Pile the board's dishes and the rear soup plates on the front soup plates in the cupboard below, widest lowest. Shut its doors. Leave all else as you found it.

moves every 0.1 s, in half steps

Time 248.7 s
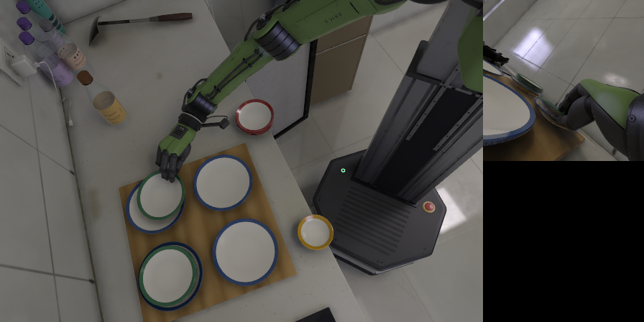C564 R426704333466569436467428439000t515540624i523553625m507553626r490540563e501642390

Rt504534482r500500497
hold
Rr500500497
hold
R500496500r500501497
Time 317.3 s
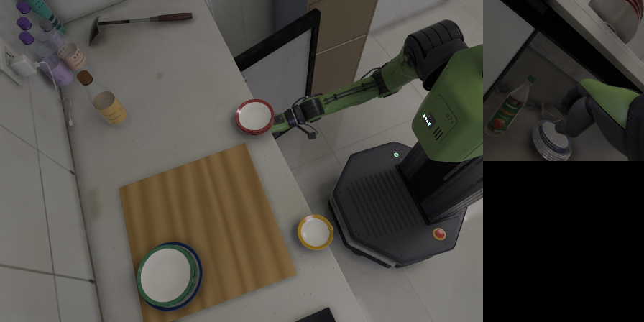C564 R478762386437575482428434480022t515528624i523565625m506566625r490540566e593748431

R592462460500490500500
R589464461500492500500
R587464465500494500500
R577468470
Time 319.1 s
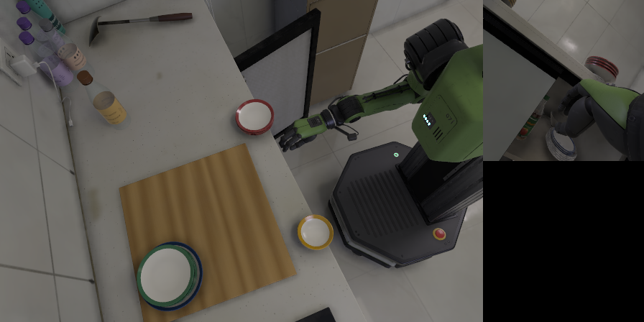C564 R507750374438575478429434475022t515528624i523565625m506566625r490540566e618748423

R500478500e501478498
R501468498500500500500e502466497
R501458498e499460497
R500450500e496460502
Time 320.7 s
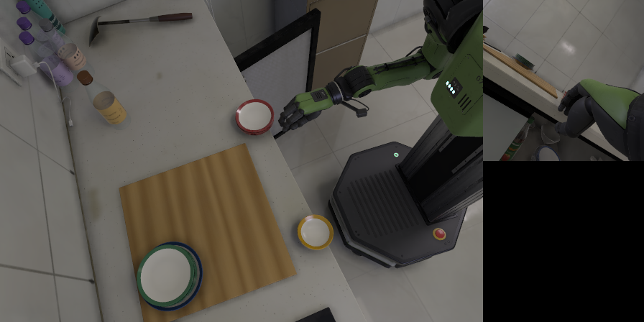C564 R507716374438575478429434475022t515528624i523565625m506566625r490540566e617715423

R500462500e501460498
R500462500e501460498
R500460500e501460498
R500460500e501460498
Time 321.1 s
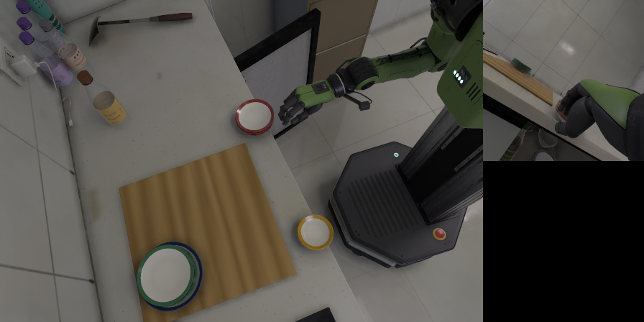C564 R507707374438575478429434475022t515528624i523565625m506566625r490540566e617707423

R500462500e501460498
R500470500e505460496
R500482500e505470496
R500492500
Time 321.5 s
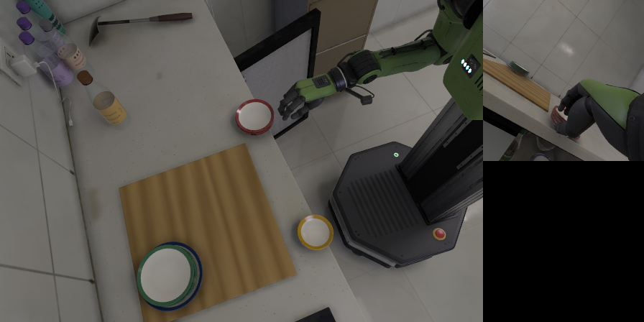C564 R507701374438575478429434475022t515528624i523565625m506566625r490540566e618699423

hold
hold
B503500505
B513500518
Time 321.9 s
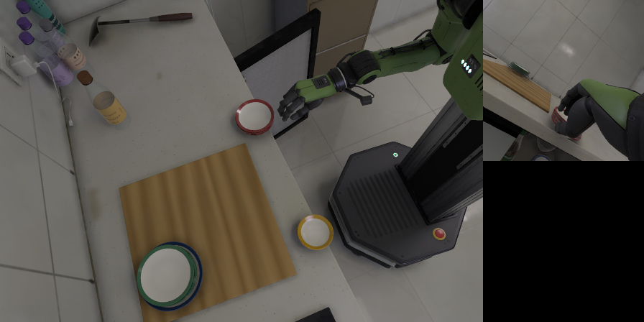C564 R506700372438575477430434474022t515528624i523565625m506566625r490540566e617699423

B525501534
B536501545
B543501550
R499500497 B544501554
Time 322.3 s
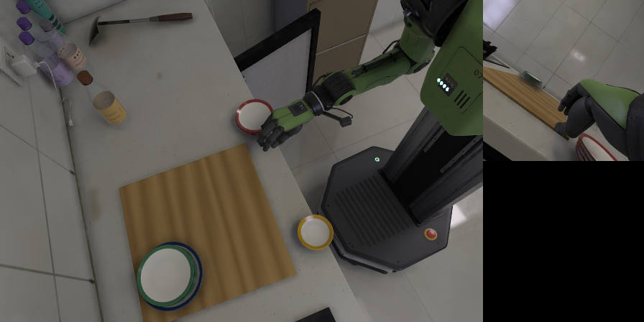C564 R493701351442575469434434465022t515528624i523565625m506566625r490540566e595699417

B538501550
B529500539
B517500522
hold
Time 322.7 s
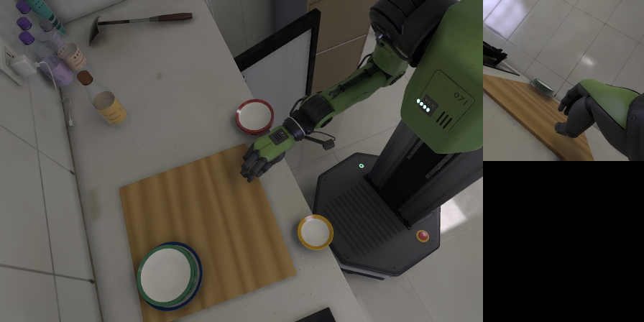C564 R482701330446575463438434457022t515528624i523565625m506566625r490540566e576699408

hold
hold
R500500500
hold
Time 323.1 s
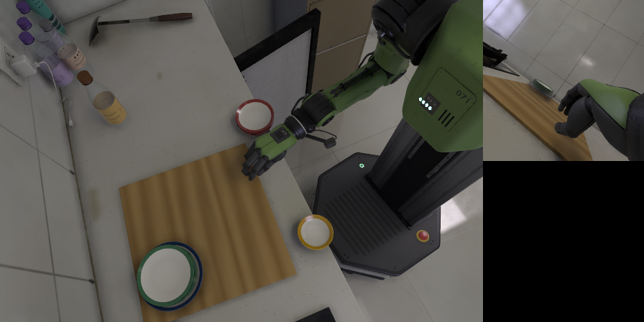C564 R483701332446575462438434457022t515528624i523565625m506566625r490540566e576699408

hold
hold
hold
hold
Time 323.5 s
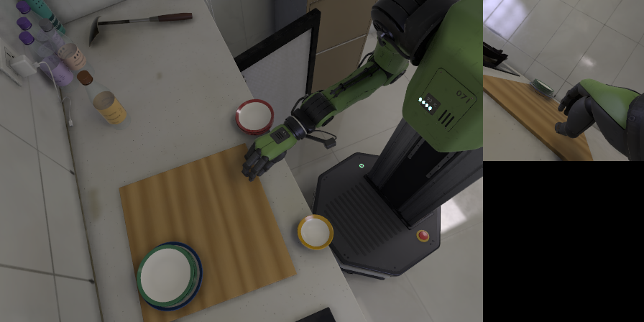C564 R483701331446575462438434457022t515528624i523565625m506566625r490540566e576699408

R481494489501504498500
R461486475503508495500
R437478461504510493500
R422474451505508491500
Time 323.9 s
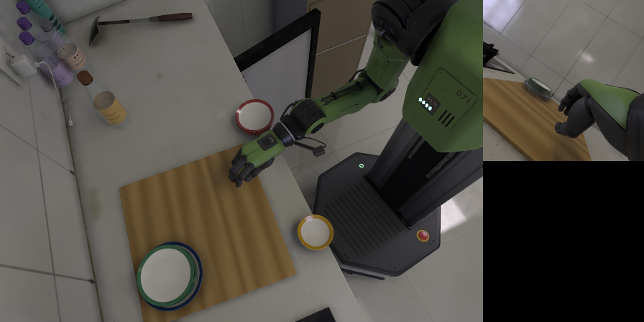C564 R473697325447578467434437459022t515528624i523565625m506566625r490540566e569703397

R413470447506508490500
R409470445507506488500
R412472440509502489500
R416474433508500491500
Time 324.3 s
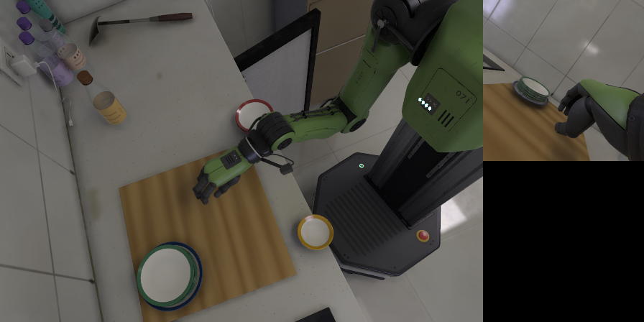C564 R454692313453584473427446458022t515528624i523565625m506566625r490540566e546705375

R425480425505496491500
R434486418504494493500
R443490414504492493500
R450494411503490495500
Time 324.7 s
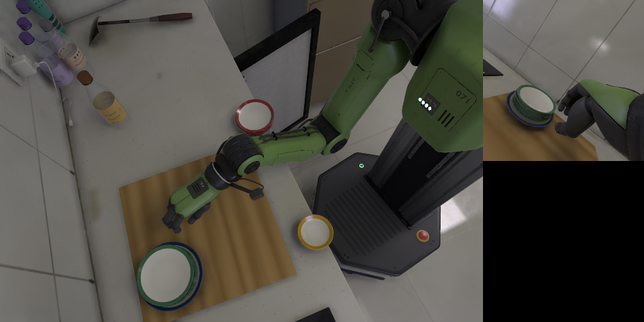C564 R441689295460588474427452452022t515528624i523565625m506566625r490540566e530698356

R452496410503490495500
R453498409503490495500
R455498410502490497500
R458498416504490498500
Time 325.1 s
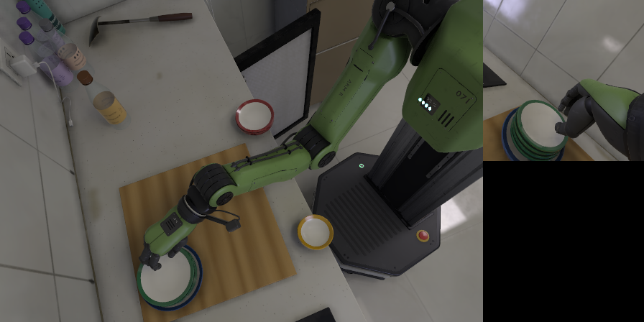C564 R432689278464589473428455446022t515528624i523565625m506566625r490540566e520688342

R466498430504492498500
R474500448501496498500
R486500471500498500500
R496500491
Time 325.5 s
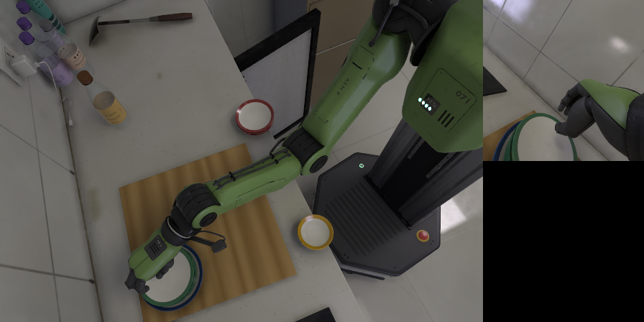C564 R426689266467591473430458442022t515528624i523565625m506566625r490540566e513679335

R500500500500500500500
hold
Ri500501500
Rt515505500i501511502m500505502r500500501
Rt539524492i503541497m501529505r500500518
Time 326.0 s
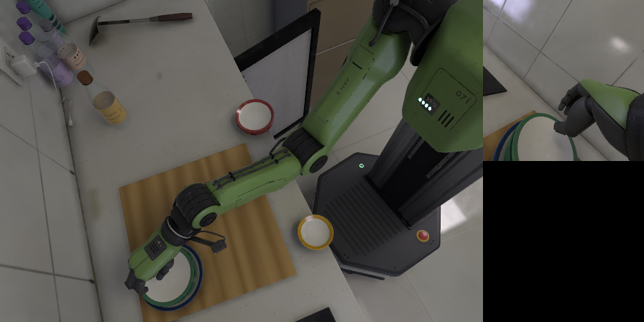C564 R426689266467591473430458442025t522530625i524571626m506568627r490540567e513679335

Rt550543477i503558487m500561496r497523546
Rt537556461i502562472m498573481r493573548
Rt504557455i500536479m497559472r493601515
Rt489539468i500517487m498531478r495582487
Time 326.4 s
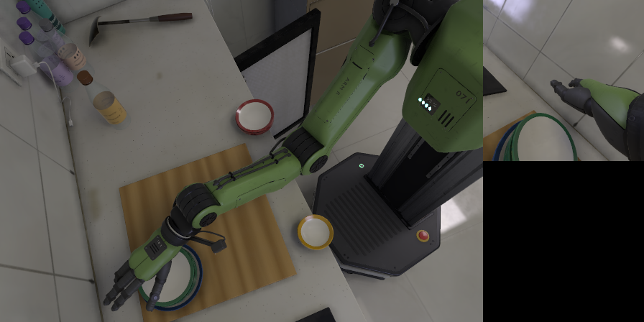C564 R426689266467591473430458442035t566592583i526637603m504647609r483622615e513679335

Rt492518484i500506494m499508493r500531486
Rt497505495i500495503m500495504r500505495
Rt502498501i498473512m500477514r501491506
Rt501496504i497453509m500454514r502470510
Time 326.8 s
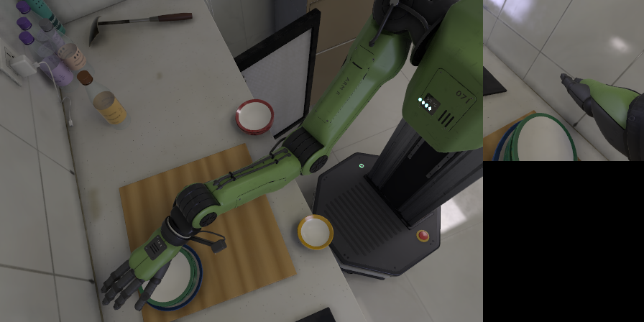C564 R426689266467591473430458442013t559602574i525623611m504637615r483633607e513679335

Rt503495505i497454500m501445503r503451505
Rt505495503i499468492m501457493r503452496
Rr502472493
Rt503498501i500494497m500492496
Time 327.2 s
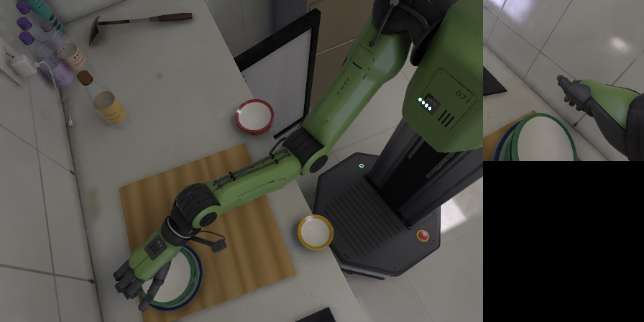C564 R426689266467591473430458442000t564597578i523581605m505586612r487581608e513679335

Rt501499502r500496498
R499502497
R487514486501500498500
R475528472503500495500
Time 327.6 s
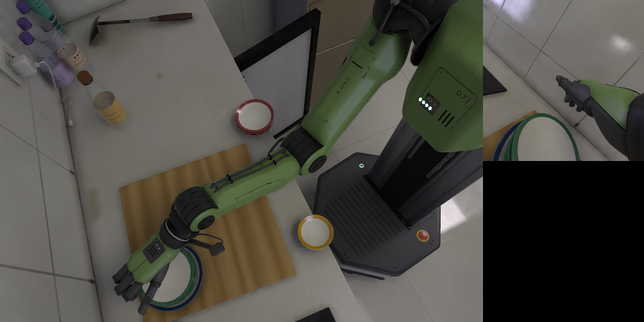C564 R425691264468591474430459442000t565596580i523580605m505584612r487578606e513678335

R464540463506498494500
R462544462505498496500
R470550469502500497500
R478556478502500497500
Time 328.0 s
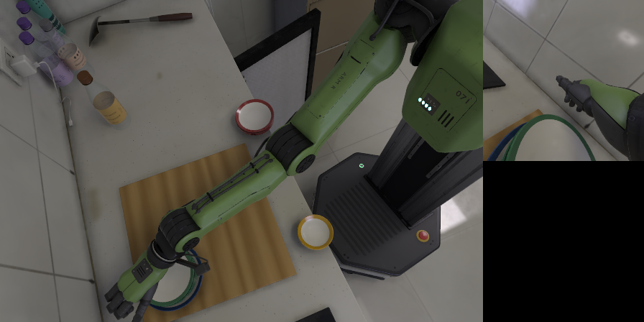C564 R418701257472593476429463440000t564596580i523580605m505584612r487578606e505667330

R490560490
R498560499500502500500
R508552507
R514536512
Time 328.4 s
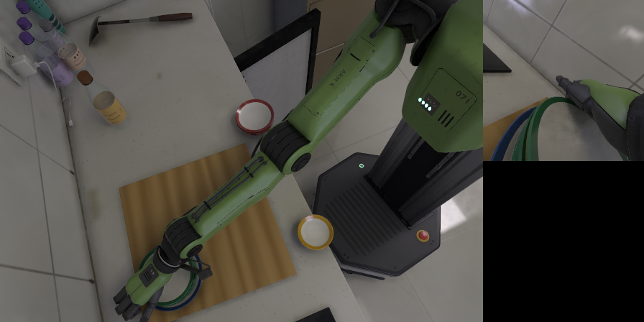C564 R418713257472593477428464441000t564596580i523580605m505584612r487578606e502663329

R519520515
R521506519
R531502530t502499500
R543502541
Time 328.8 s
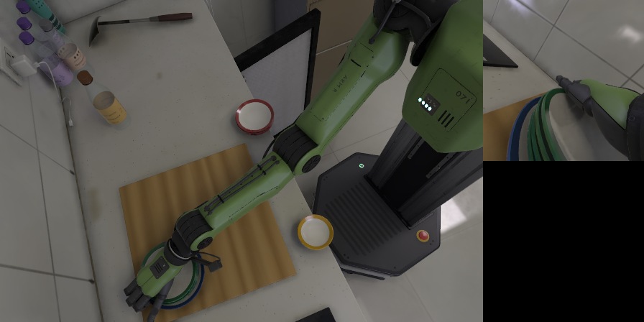C564 R423714262472593477428464441000t565596580i523581605m505584612r487580606e509674333

R553502551
R558502559500502500500t500499500
R560502560r500498499
R560502560500502500500r500497499
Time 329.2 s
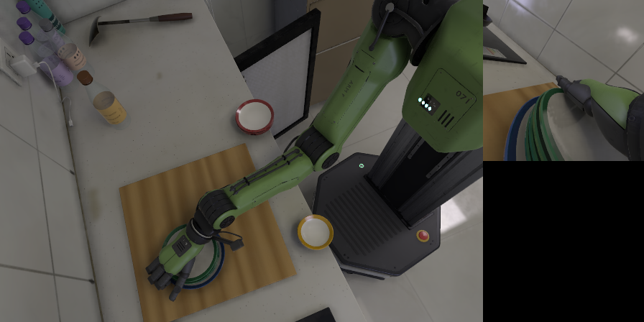C564 R435714274472593477427464442000t565596580i523582605m505584612r486580606e522689341

R560504560501502498500t499499500i500498500
R559504562501502498500
R559504562500504500500r501498499
R559504562t499500500i499497500
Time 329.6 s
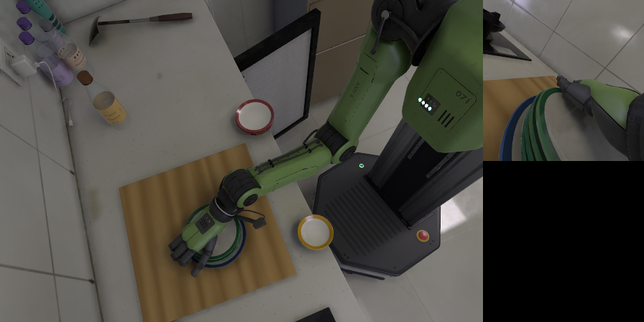C564 R446714285472593478426464443000t563595579i523582605m505584612r487578606e535698350

R560504560502502501500t500499500
R560504560503504499500i499497499
R560504560501504498500t501499501i500497499
R560504560500504500500
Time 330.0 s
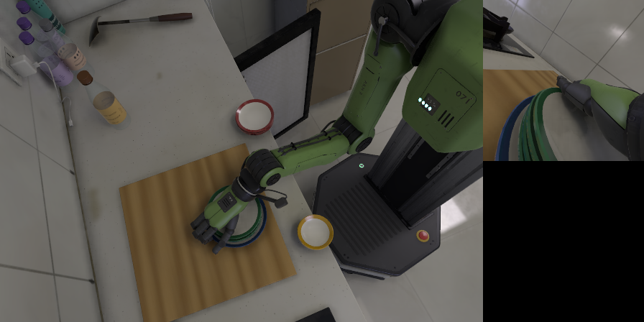C564 R458714297471593479424464445000t563595579i523581605m505584612r487578605e547703359

R557504558500504500500
R552504553t500500501
R541504542502502501500t499501501i500497499
R528502528t501500501r499500500
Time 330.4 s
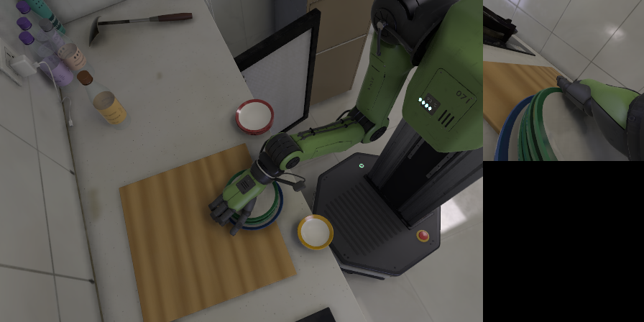C564 R469714309470593480423464447000t564596579i523581605m505584612r487578605e558706367

R503492506t500500501
R483476490501500498500t501499501
R484444488
R494416494500498500500t500501500i500502500r500501500
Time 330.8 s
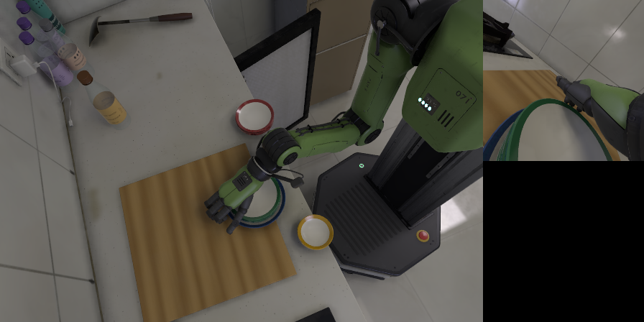C564 R467706308471593480423464447000t565595580i523578604m505584612r486578605e554705366

R501404498t500501499i500502501
R501406498500498500500
R501420498500498500500
R501440498
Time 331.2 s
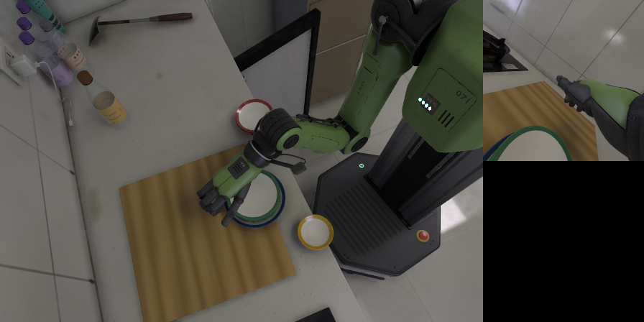C564 R467689308471593479424464446000t564596580i523580605m505584612r486578605e544703359

R500466500
hold
hold
hold
Rt502497502i500501502
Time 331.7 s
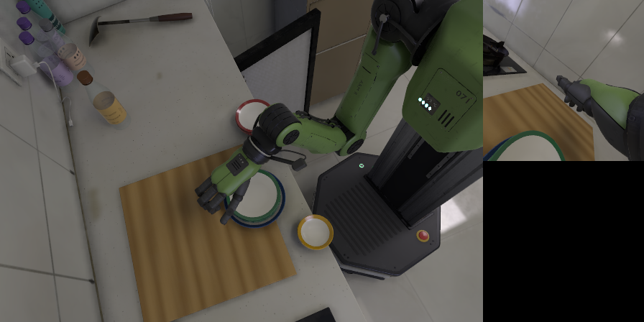C564 R467684308471593479424464446000t564596579i523580605m505584612r486578605e541702357

Rt511478515i500506511m500503503r501495499
Rt506446533i500516518m500507506r501480491
Rt479419542i501527514m501517512r502467476
Rt444413529i501520507m501518510r503469466
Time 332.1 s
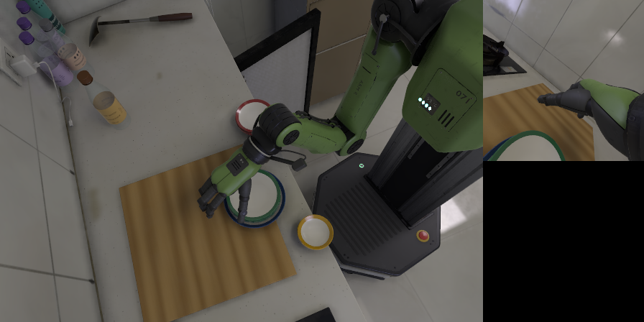C564 R467684308471593479424464446050t564535618i523604623m505596621r488552590e541702357

Rt449440513i501508501m501511506r502481471
Rt468469500i500499501m501506502
Rt489488497r501498493
Rt494495499
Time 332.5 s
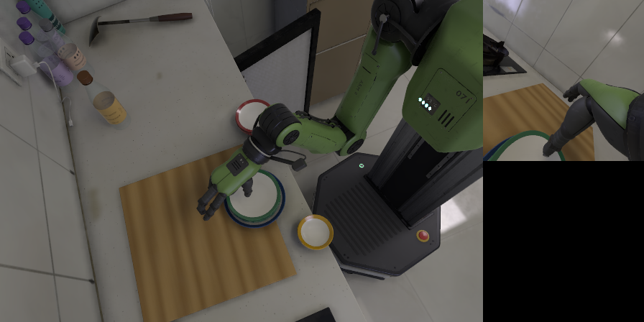C564 R467684308471593479424464446096t520489624i524606624m507606625r490540567e541702357

Rt495498499 B499500500
B490500500
B476500501
Rt499500500 B461500500
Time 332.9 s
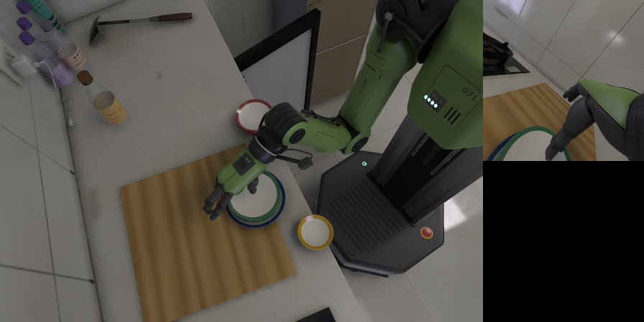C564 R471685308472594479424465445096t516488623i524606624m507606625r490540566e545702359

B451500498
B445501499
B444501500
B449501502
